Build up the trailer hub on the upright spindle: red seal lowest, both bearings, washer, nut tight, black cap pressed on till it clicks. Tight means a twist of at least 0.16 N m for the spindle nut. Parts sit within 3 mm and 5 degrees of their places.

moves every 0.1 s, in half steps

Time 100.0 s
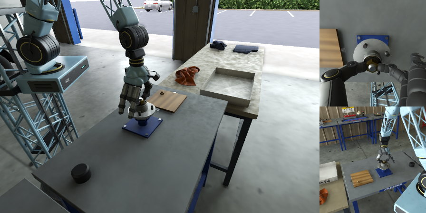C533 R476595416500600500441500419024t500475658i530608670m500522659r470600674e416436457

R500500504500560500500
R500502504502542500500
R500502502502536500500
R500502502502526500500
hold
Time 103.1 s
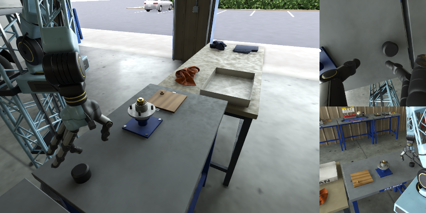C533 R436604357500600500421500439070t500452674i530621660m500546677r470625657e414441423

R449536430500498500500
R463524450i500505496
R477512468
R489504485
Ri500501499
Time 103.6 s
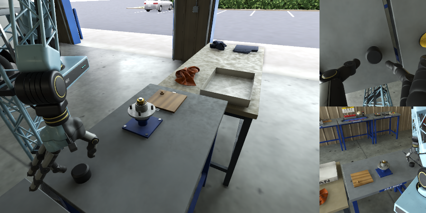C533 R427609345500600501421501438070t500452674i530625657m500546677r470625657e413446411

hold
hold
hold
R500512496
R499526492
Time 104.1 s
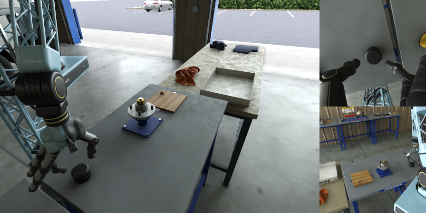C533 R427611345500600500421500438070t500452674i530625656m500546677r470625657e414446411

R499548492
R498562496
R500558500
R500540500t500502497m500498497
R500518500t500505492m500495492
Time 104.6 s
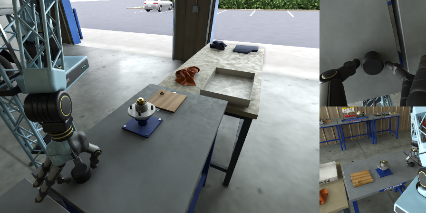C533 R427622344500600501421500438069t500453674i530625656m500545676r470625657e417453402

R500508502t500508487m500492487
Rt500510486m500490487
R500502500t500508495i500498501m500496500r500499501
Rt500510502i500495504m500484501r500495505
Rt500517501i500493506m500470495r500493506
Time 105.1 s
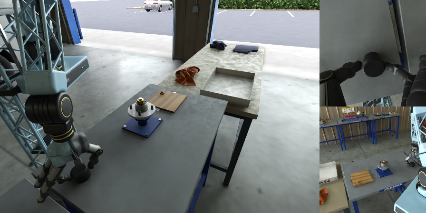C533 R427624344500600501421500438054t500461665i530622659m500538668r470622659e418454402

Rt500521498i500492506m500461486r500493506
Rt500523494i500492506m500464485r500492506
Rt500524489i500492506m500465483r500492506
R498494500t500525488i500492505r500492506
R498484500i500492505m500466484r500492505
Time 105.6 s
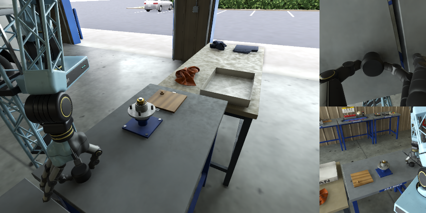C533 R427623344500600500421500438052t500460667i530610668m500536668r470611668e418454402

R503464506i500492505r500492505
R510444517t500524490i500492505
R523430534i500492505r500493504
R535422552i500491504
R547424567
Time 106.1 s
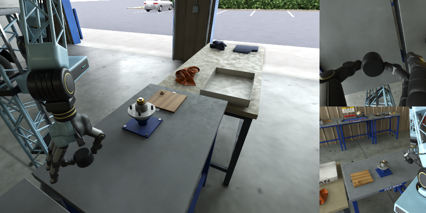C533 R432608352501600500421501438052t500461666i530598675m500536668r470601674e415445414

R552430578500498502500t500523491i500495502m500465484r500497501
R554436582
R558440584500496500500r500497501
R560446585r500496502
R560450586
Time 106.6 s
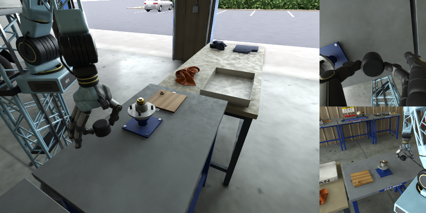C533 R446592372500600499422500437052t500461666i530595676m500536668r470597676e410435437

R561454589502498500500
R561456591
R563460591502496500500
R563464591
R565470593
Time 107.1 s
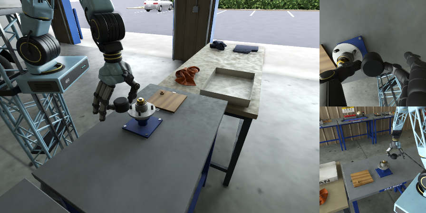C533 R462582395500600500424500435052t500461666i530595676m500536668r470595677e405430452

R565476593500498500500
R561486591
R556498582502498500500
R544506565
R530512541
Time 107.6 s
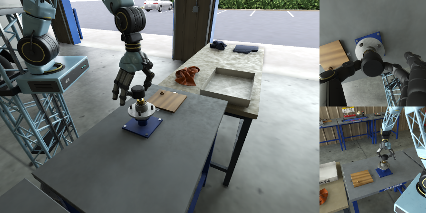C533 R475580414500600500424500435052t500461666i530595676m500536668r470595677e406431461

R514512522
R505506509
hold
hold
hold
hold
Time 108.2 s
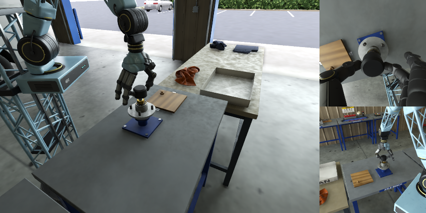C533 R477582417500600500424500434052t500461666i530595676m500536668r470595677e407431462

R498510496
R499522494
R499536494
R500544496
R498540500
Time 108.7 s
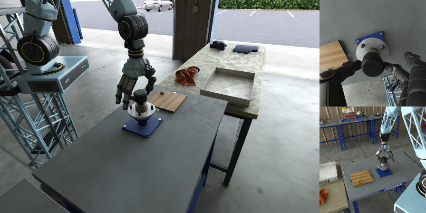C533 R476588416500600501425500434052t500461666i530595676m500536668r470595677e412434461

R500530500
R500524500
R500524500
R502526500
R500528500
